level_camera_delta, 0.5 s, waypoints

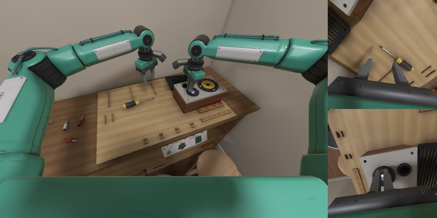R 139 386 461, 0 100 0, -36 0 93, 8. L -84 370 517, 0 100 0, -62 0 -78, 52. Base. Head 0 50. Camera 538, 0 77 63, 100 0 0

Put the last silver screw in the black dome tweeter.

R500513500500500500492 L500500500499500500500 B500500500
